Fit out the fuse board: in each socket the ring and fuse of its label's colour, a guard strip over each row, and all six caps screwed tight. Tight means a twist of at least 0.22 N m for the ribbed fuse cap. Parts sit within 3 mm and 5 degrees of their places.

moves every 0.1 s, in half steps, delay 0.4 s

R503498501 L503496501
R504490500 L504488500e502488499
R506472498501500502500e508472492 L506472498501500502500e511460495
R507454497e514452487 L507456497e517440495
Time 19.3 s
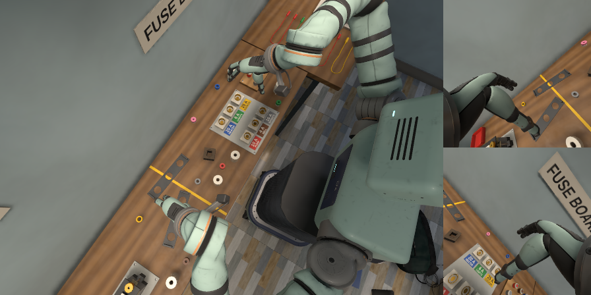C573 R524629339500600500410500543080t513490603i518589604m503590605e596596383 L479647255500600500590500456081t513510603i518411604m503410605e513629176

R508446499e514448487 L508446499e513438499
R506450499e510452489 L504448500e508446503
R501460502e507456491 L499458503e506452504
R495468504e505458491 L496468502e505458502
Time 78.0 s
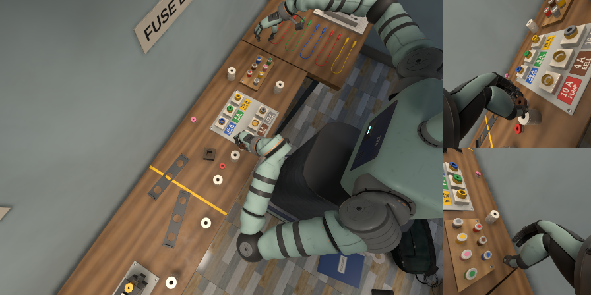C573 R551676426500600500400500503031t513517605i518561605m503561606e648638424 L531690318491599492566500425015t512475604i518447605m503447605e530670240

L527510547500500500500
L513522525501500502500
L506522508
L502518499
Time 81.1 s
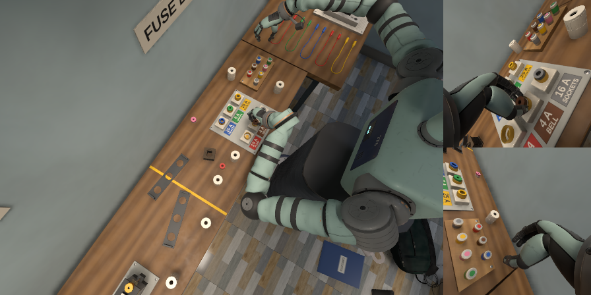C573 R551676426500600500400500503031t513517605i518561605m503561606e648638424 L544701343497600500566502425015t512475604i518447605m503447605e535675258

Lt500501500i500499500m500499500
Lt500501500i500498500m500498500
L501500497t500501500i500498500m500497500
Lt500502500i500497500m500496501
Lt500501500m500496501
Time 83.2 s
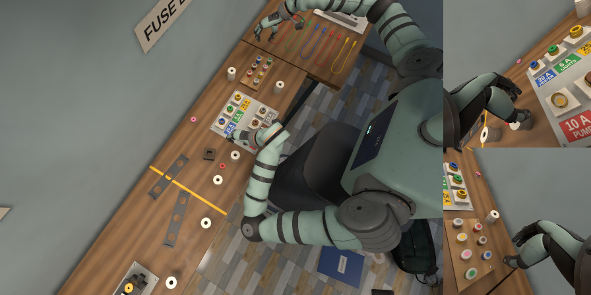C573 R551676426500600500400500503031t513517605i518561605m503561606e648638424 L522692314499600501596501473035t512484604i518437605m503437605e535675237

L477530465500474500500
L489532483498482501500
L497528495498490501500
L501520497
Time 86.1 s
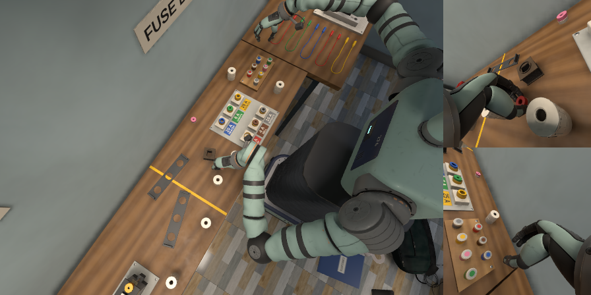C573 R551676426500600500400500503031t513517605i518561605m503561606e648638424 L509708297500600500599500511016t513475604i518446605m503446605e539677226

Lt501488497
Lm501504498
L501490497t501487496i500509497
L501478497500504500500
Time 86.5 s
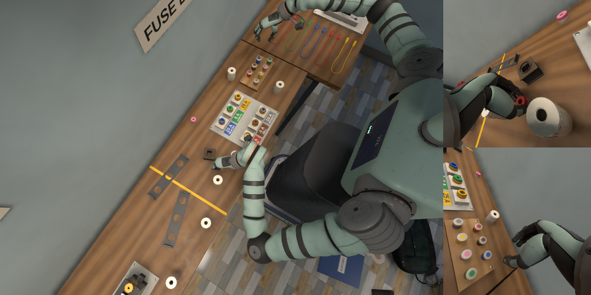C573 R551676426500600500400500503031t513517605i518561605m503561606e648638424 L509708297500600500599500511016t513475604i517446605m503447605e539677226

L503456501498514501500
L506428503496524502500t501486496e473470501
L516424517494530501500m500505498
L533438537492534502500t502485495i499510497
L548460556492534502500
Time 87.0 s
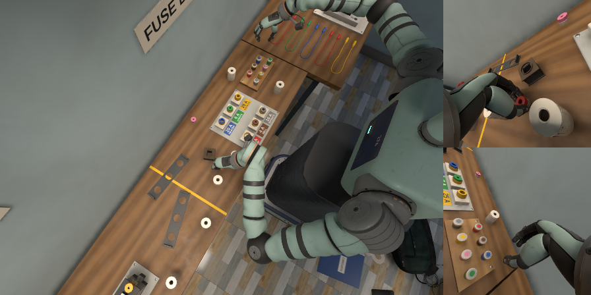C573 R551676426500600500400500503031t513517605i518561605m503561606e648638424 L509703297500600499600500506016t513475604i518446605m504447605e538676226

L556482568494534501500
L561494572494536501500
L563496573494536501500
L560496570494534501500
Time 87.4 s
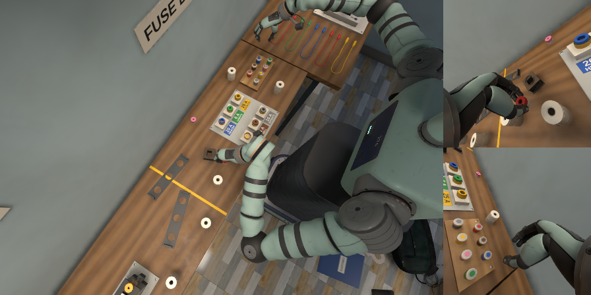C573 R551675426500600500400500503031t513517605i518561605m503561606e648638424 L515690305497600494598501481016t513475604i518446605m504447605e533672233

L554498564495532503500
L544504549496528502500
L529516530497522499500
L516522512499514498500
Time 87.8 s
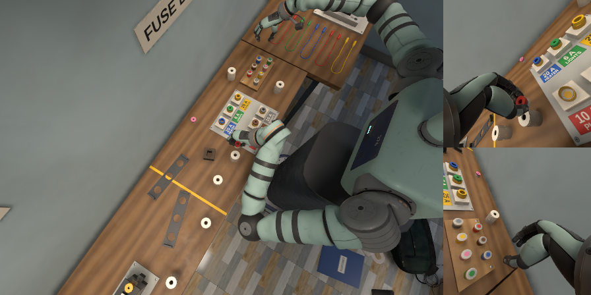C573 R551676426500600500400500503031t513517605i518561605m503561606e648638424 L527690319494599490591501458016t513475604i517446605m503447605e532673248

L505520502
L501516497
L501512497
L501508497
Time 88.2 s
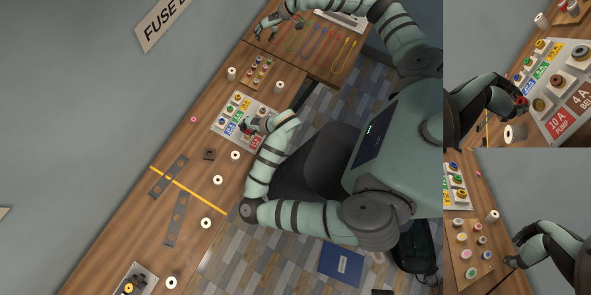C573 R551676426500600500400500503031t513517605i518561605m503561606e648638424 L535693329491599488581500441016t513475604i517446605m503447605e533673254

hold
hold
hold
hold
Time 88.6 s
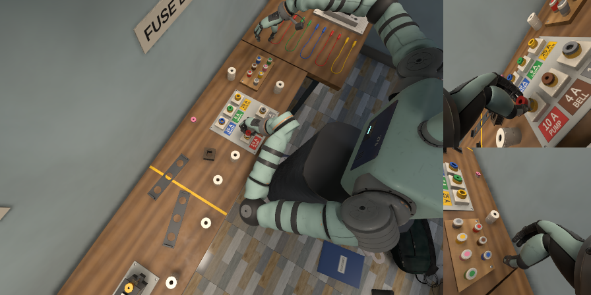C573 R551676426500600500400500503031t513517605i518561605m503561606e648638424 L535697329491599488581500441016t513475604i517446605m503447605e534674253

hold
L503498496501500502500
L504500495503500505500
L504502495503500505500
L502504495
L501502497
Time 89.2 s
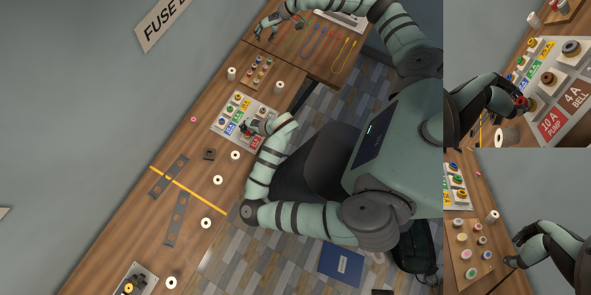C573 R551676426500600500400500503031t513517605i518561605m503561606e648638424 L535697329490599489581501441016t513475604i517446605m503447605e534674252

L503502501
L502502499504500498500
L500502496508500494500
L499504494513500491500
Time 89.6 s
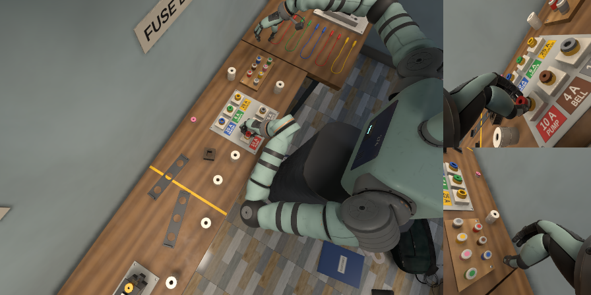C573 R551676426500600500400500503031t513517605i518561605m503561606e648638424 L535698329489599490581503441016t513475604i517446605m503447605e534675252

L498506492515500490500
L498504492515500490500
L500500496
L501498497504500498500
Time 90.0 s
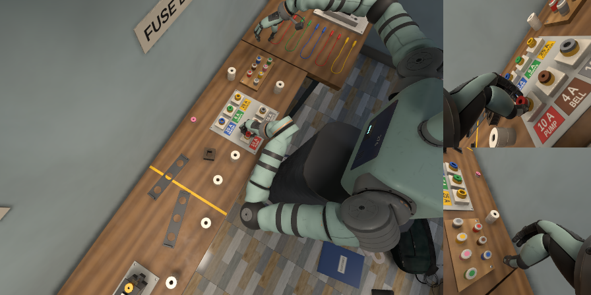C573 R551676426500600500400500503031t513517605i518561605m503561606e648638424 L535700329494600496581503441016t513475604i517446605m503447605e534675248

Lt500485495
L501498497
Lt500490497i500508498m500504499
L501500497t501497500i500502500m500501500
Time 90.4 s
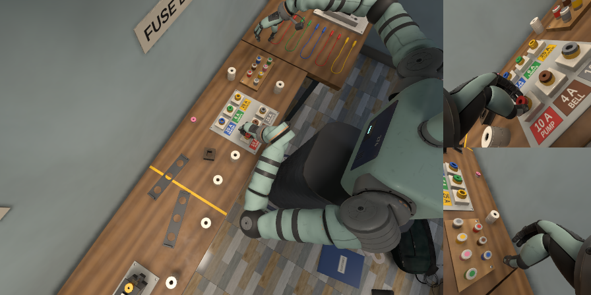C573 R551676426500600500400500503031t513517605i518561605m503561606e648638424 L535701328498600502581503441016t513475604i517446605m503447605e534675244

Lt501501500i500499500m500499500
Lt501501500i500498500m500498500
Lt500501499m500497500
Lt500502500i500497500m500496501
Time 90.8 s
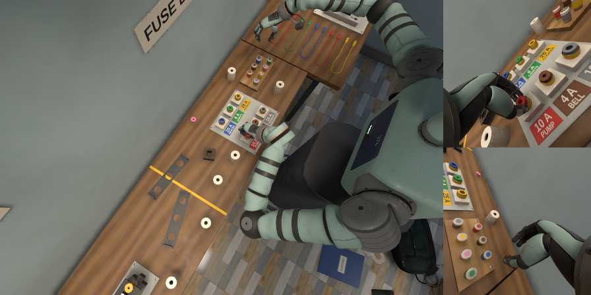C573 R551676426500600500400500503031t513517605i518561605m503561606e648638424 L535701329498600502581503441016t513475604i518446605m503447605e534675244

Lt500506500i500494500m500492501
Lt500503500i500498500m500494501
R497500490502506499500 L499486498t499507500i500494500m500488501
R494506480500514500500 L498470496t499509500i500491500m500490500
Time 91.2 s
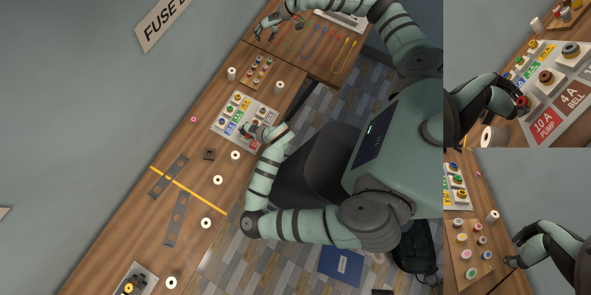C573 R551676426500600500400500503031t513517605i518561605m503561606e648638424 L535701328498600502581503441020t513477604i518444605m503446604e534675244

R495522482500524500500 L483464484
R499540489500530500500 L462464471m500497500e475466470
R499546494501534502500 L439466458e473456449
R500548496501534502500 L422470446499500498500e481456433
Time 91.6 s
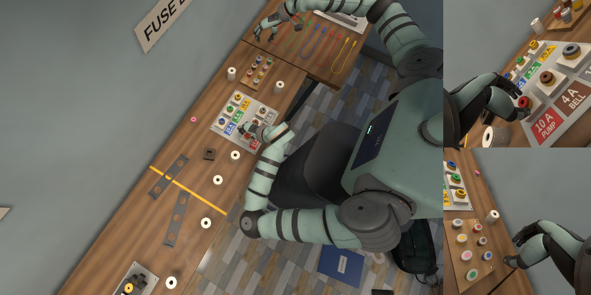C573 R550677424500600500401500511031t513517605i518561605m503561606e647638424 L534697328498600502581503441040t513486604i518435606m503433605e533674244

R500544496500530500500 L414474439
R503538496502524499500 L413474438
R504528498502516499500 L414472439
R502518499500506500500 L414472441
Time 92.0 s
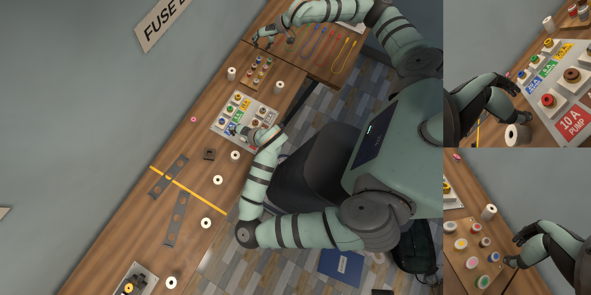C573 R550687423499600500405500532031t513517605i518561605m503561606e646643423 L522691320498600502581502441045t512489604i518431605m503432605e528666233

R502514499 L414472441498500501500
R502510499 L414474439
R502504499 L414474439
R502500499 L414474441499500498500
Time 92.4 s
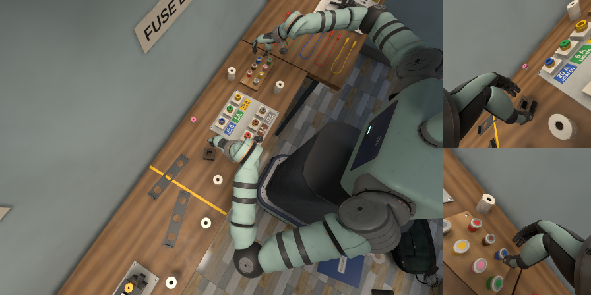C573 R550694423500600500410500544031t513517605i518561605m503561606e645647421 L500685305499600502581502441045t512489604i518431605m503432605e528656219

L415474443
L421474445
L432478452
L445482461
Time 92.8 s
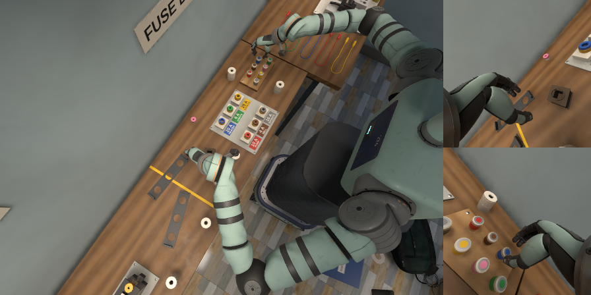C573 R550696423500600500410500544031t513517605i518561605m503561606e645648421 L480680292500600501581500441045t512489604i518431605m503432605e528648211

L465486473
L481490485
L492494493
hold
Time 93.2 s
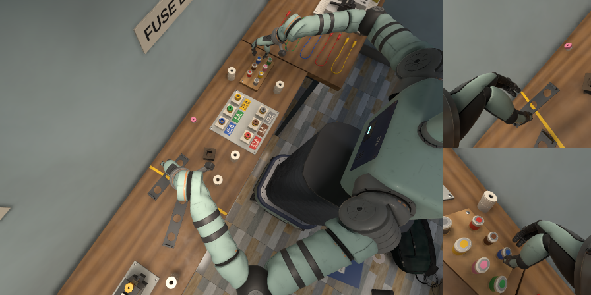C573 R550696423500600500410500544031t513517605i518561605m503561606e645648421 L466676283500600501581500441045t512489604i518431605m503432605e528644209

hold
hold
hold
hold
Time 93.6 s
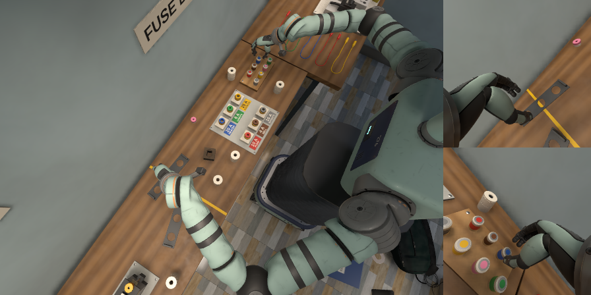C573 R550696423500600500410500544031t513517605i518561605m503561606e645648421 L464676281500600500581500441045t512489604i518431605m503432605e528643209

hold
L503496501
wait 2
R504510498
R504522498t500503500i500498500m500496500
R502522499t500506500i500495500m500494500
R502518499m500494499
R504508498t499505500i500495500m500494499
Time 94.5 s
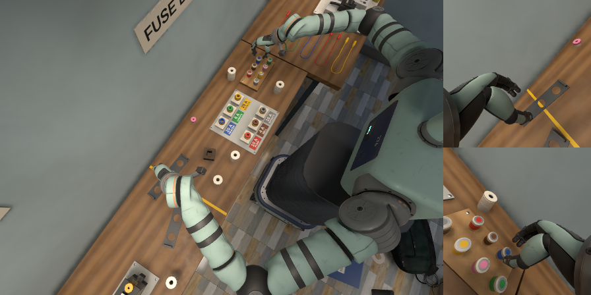C573 R550697423500600500410500544031t513517605i518561605m503561606e645649421 L464676281500600500581500441045t512489604i518431605m503432605e528643209

R504500498t499505500i500495500m500494500
Ri500495500m500495500
Rt500500499i500495500m500501500
Rt500505498i500498499m500499499
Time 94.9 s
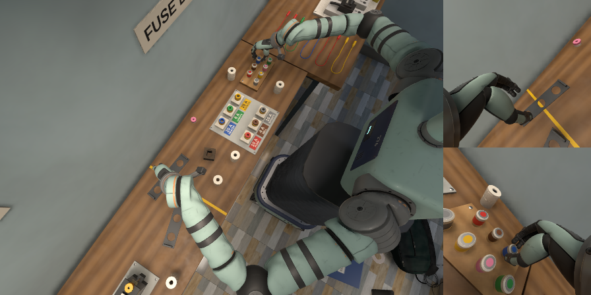C573 R550701423500600500410500544020t513523605i518556605m503555605e645651420 L464676281500600500581500441045t512489604i518431605m503432605e528643209

Rt501512497i499495498m500496498
Rt501514496i499494497
Rt501512497
R502494499i500493498
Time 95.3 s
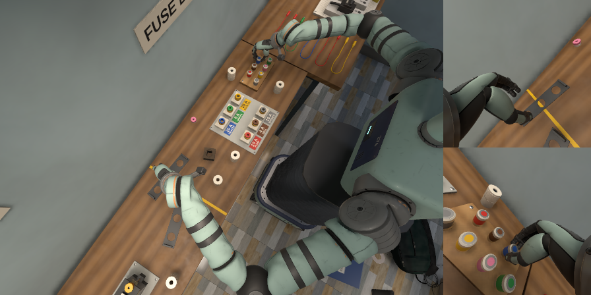C573 R550701423500600500410500544017t513523604i518553606m503553605e646651420 L464676281500600500581500441045t512489604i518431605m503432605e528643209

R502484499
R501468497
R498444492
R492426481
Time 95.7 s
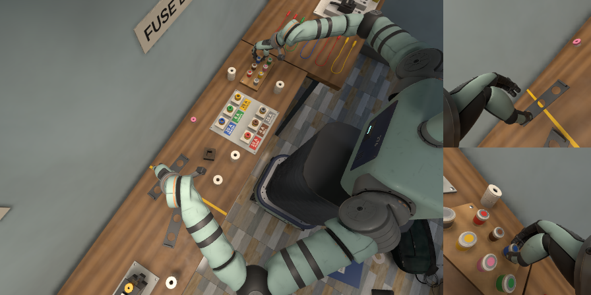C573 R550701423500600500410500544015t513525604i518553605m503553605e646651420 L464676281500600500581500441045t512489604i518431605m503432605e528643209

R480428458
R466442436500498500500
R458466420t501512497m501495498
R453486412t501513496i499492498
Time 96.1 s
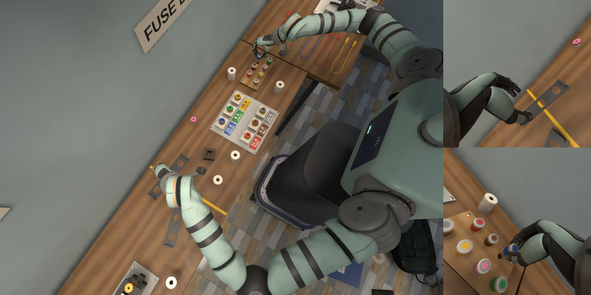C573 R549688420500600500410500544015t513525604i518553605m503553605e644646422 L464676281500600500581500441045t512489604i518431605m503432605e528643209

R453494407t501515495i499491497m501494498
R453496407i499490497
R453496407t501515495
R454496409m500493497
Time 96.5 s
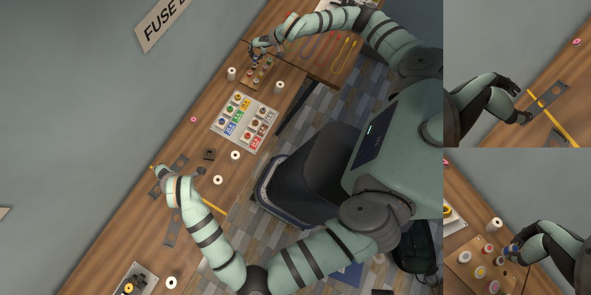C573 R539683402500600500410500543014t513526604i518553605m503553605e632646420 L464676281500600500581500441045t512489604i518431605m503432605e528643209

R454498409498498501500
R453498407
R454496409
R454496409
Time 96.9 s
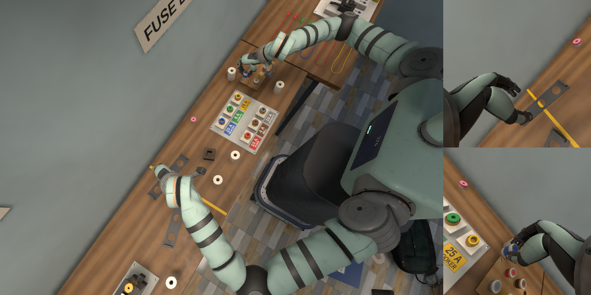C573 R529683384500600500410500543014t513526604i518553605m503553605e615649412 L464676281500600500581500441045t512489604i518431605m503432605e528643209

R455496411
R457496414
R461498423501498502500
R469502437
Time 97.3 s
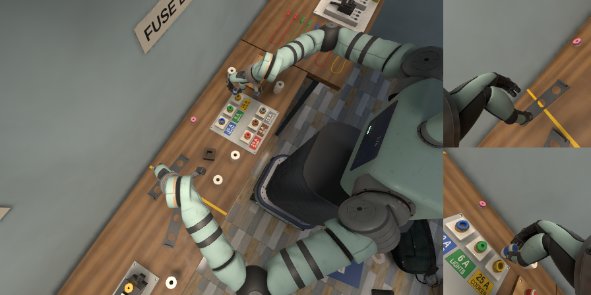C573 R518683363500600500409501542014t513526604i518553605m503552605e599649399 L464676281500600500581500441045t512489604i518431605m503432605e528643209

R482510462
R492520481
R499522494t501513496i500492497m501494498
R503518501t500510497i500494498m501495498
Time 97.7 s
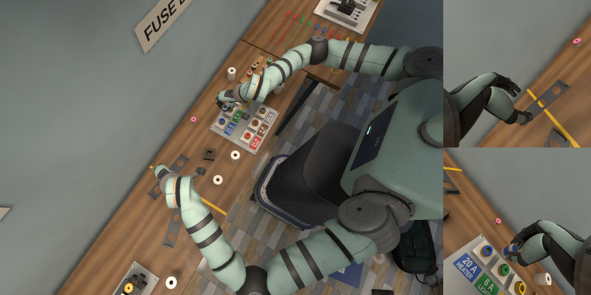C573 R509683346500600501409500542014t513526604i518553605m503552605e588648385 L464676281500600500581500441045t512489604i518431605m503432605e528643209

R504512503
R504508500
R504504500
R503500501
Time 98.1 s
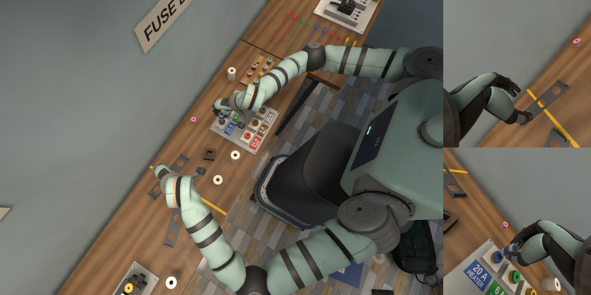C573 R507689344500600500409500542014t513526604i518553605m503553605e587651382 L464676281500600500581500441045t512489604i518431605m503432605e528643209

hold
hold
hold
hold
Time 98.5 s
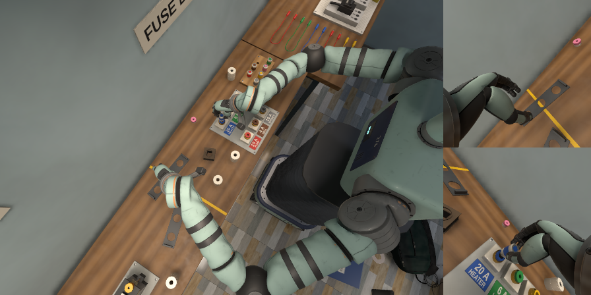C573 R507690344500600500409500542015t512525604i518553605m503553605e587652382 L464676281500600500581500441045t512489604i518431605m503432605e528643209

R505500502502500499500
R507502501504500500500
R505506502
R503508501500500500500
R503506501
R504506500
R504506500
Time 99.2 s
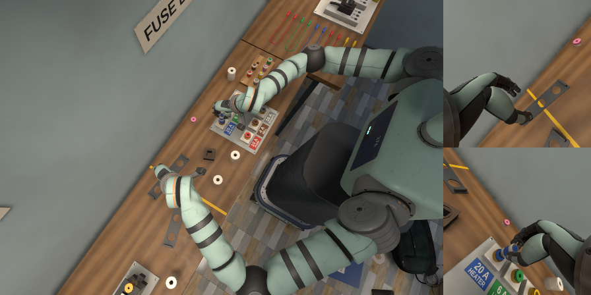C573 R508691344500600502409499542015t512525604i518553605m503553605e587652381 L464676281500600500581500441045t512489604i518431605m503432605e528643209

R503504501
hold
Rt502511497
hold
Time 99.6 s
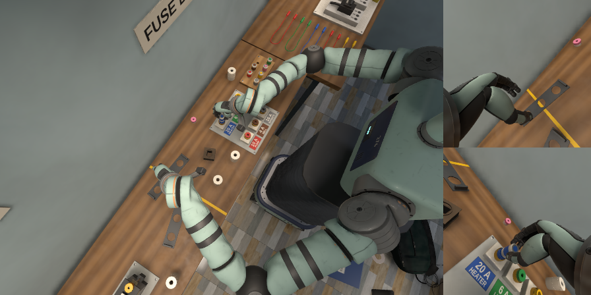C573 R508694344500600502409499542015t512525604i518553605m504553605e588653381 L464676281500600500581500441045t512489604i518431605m503432605e528643209

hold
R503500501t500506499i500497499m500498499
Rt499500500i500499500m500500501
Rt499499500i500501500m500501500
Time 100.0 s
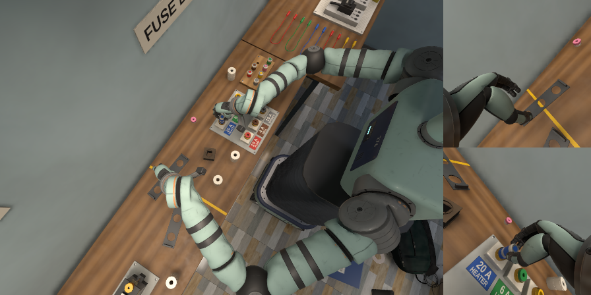C573 R508694344500600502409499542015t513525604i518553605m504552605e588653381 L464676281500600500581500441045t512489604i518431605m503432605e528643209

Rt500499500i500502500m500502500
Rt500498500i500503500m500503500
Rt500497500i500503500m500503500
Rt500494500i500506500m500507500
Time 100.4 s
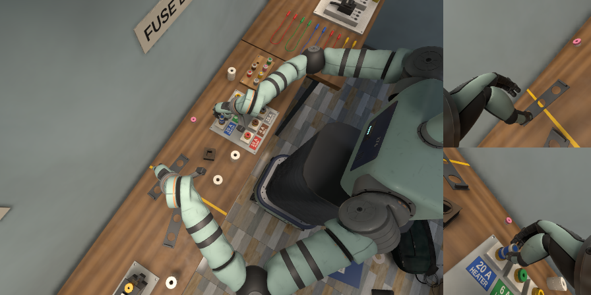C573 R508694344500600502409499542016t513524605i518553605m503553606e588653381 L464676281500600500581500441045t512489604i518431605m503432605e528643209

R504484500t500495500
R504470500m500504500
R510456510i499501500e499478514
R519448524e505476531
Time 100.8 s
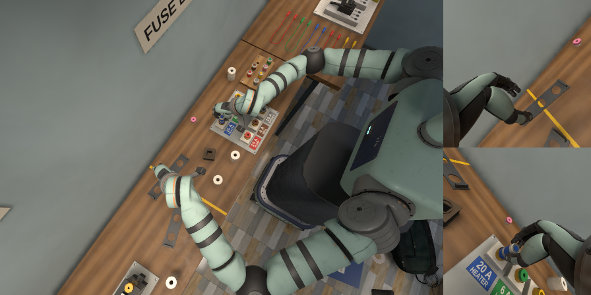C573 R508694344500600502409499542024t513521605i518557605m503557605e588653381 L464676281500600500581500441045t512489604i518431605m503432605e528643209

R537462548500498500500
R552482572
R560492584
R565496588499498498500
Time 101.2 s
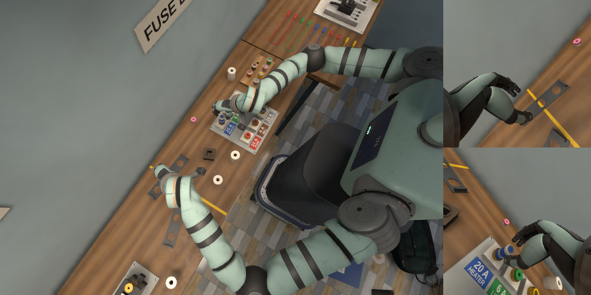C573 R510686346500600502409499542031t512518605i518561605m503561605e588650385 L464676281500600501581500441045t512489604i518431605m503432605e528643209

R565498588 L504496500
R565498588
R565498588500498500500
R563498589
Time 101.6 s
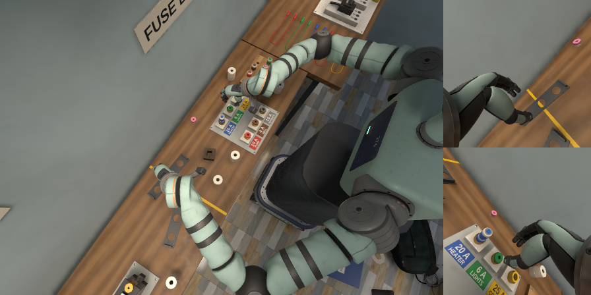C573 R520684361500600502409499540031t512517605i518561605m503561605e601651401 L464676281500600501581500441045t512489604i518431605m503432605e528643209

R563498589499498498500
R565498588
R565498588
R565498588500498500500
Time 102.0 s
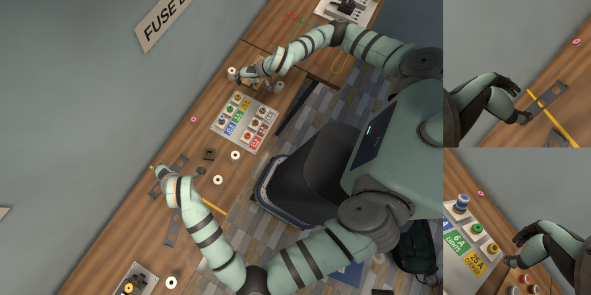C573 R534684380499600501408499539031t512517605i518561605m503561605e620650414 L464676281500600501581500441045t512489604i518431605m503432605e528643209

R564498586
R561500585
R555508577500498500500
R548520565
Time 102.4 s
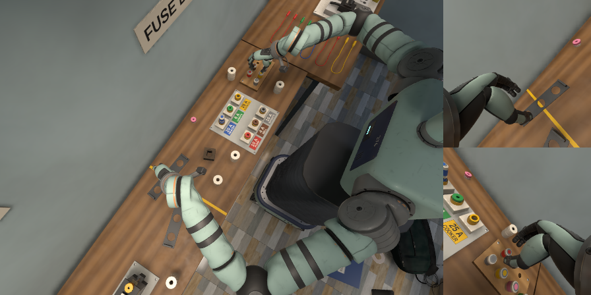C573 R549684402500600501407500538031t512517605i518561605m503561605e640645422 L464676281500600501581500441045t512489604i518431605m503432605e528643209

R531532542
R515538519499500498500
R506532506
R502522499
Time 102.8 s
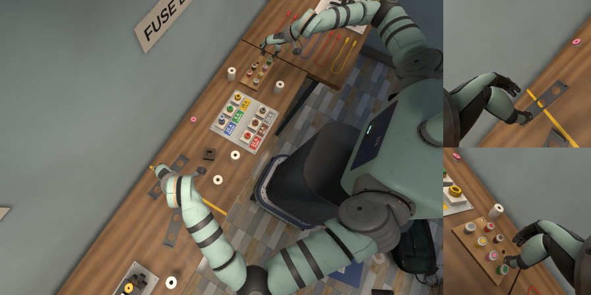C573 R561687419499600500407499536031t512517605i518561605m503561605e657640423 L464676281500600500581500441045t512489604i518431605m503432605e528643209

R503516496
R504512498
R502506499
hold
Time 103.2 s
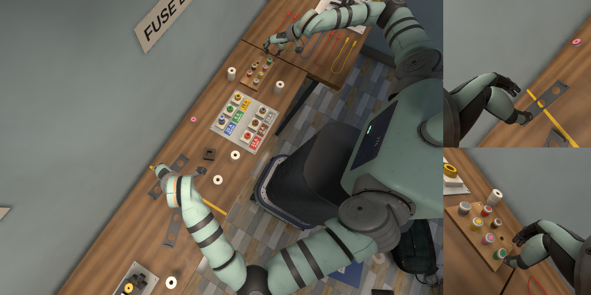C573 R563694422500600500407500536031t512517605i518561605m503561605e658643423 L464676282500600500581500441045t512489604i518431605m503432605e528643209

hold
hold
hold
R501508497
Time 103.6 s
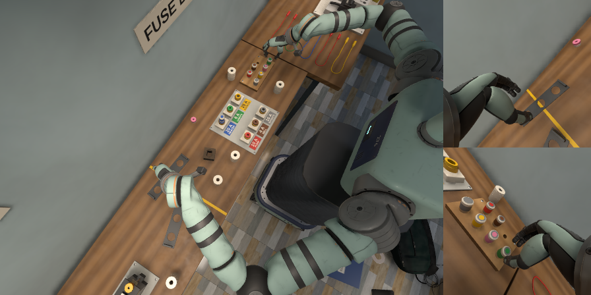C573 R563696422500600500407500536031t512517605i518561605m503561605e658644422 L464676281500600500581500441045t512489604i518431605m503432605e528643209

R503520496t500504500i500498500m500497500
R503522496t500506500i500496500m500495500
R501518497m500495500
R502510499t500505500i500496500m500495500
Rt500504500i500496500m500495500
